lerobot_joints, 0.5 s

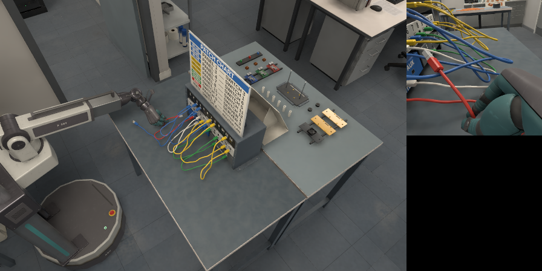R joints 12 79 136 -55 -68 143, 696 -304 66, 55 -38 -75, -56 -83 1, 0, tips 16 41 124, 17 54 120, 6 37 87, -8 32 78, -18 32 70. Torso joints 704. Base. Camera 28 -1194 1400, 44 40 -80, 67 -74 0
{"j1.pos": 12.4, "j2.pos": 78.9, "j3.pos": 136.1, "j4.pos": -55.1, "j5.pos": -67.8, "j6.pos": 143.0, "grip.pos": 0, "thumb_x.pos": 16.2, "thumb_y.pos": 41.0, "thumb_z.pos": 124.3, "index_x.pos": 17.0, "index_y.pos": 53.8, "index_z.pos": 120.4, "middle_x.pos": 5.7, "middle_y.pos": 37.4, "middle_z.pos": 87.2, "ring_x.pos": -8.3, "ring_y.pos": 31.7, "ring_z.pos": 77.8, "little_x.pos": -17.9, "little_y.pos": 31.9, "little_z.pos": 70.0, "t1.pos": 703.8, "forward.pos": 0.0, "left.pos": 0.0, "turn_left.pos": 0.0}

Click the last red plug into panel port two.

{"j1.pos": 10.5, "j2.pos": 79.1, "j3.pos": 87.1, "j4.pos": -46.0, "j5.pos": -54.4, "j6.pos": 117.4, "grip.pos": 0, "thumb_x.pos": 15.2, "thumb_y.pos": 48.1, "thumb_z.pos": 121.1, "index_x.pos": 18.0, "index_y.pos": 49.8, "index_z.pos": 119.5, "middle_x.pos": 5.8, "middle_y.pos": 36.2, "middle_z.pos": 86.4, "ring_x.pos": -8.3, "ring_y.pos": 31.7, "ring_z.pos": 77.5, "little_x.pos": -17.4, "little_y.pos": 32.1, "little_z.pos": 70.5, "t1.pos": 703.7, "forward.pos": 0.0, "left.pos": 0.1, "turn_left.pos": 0.0}
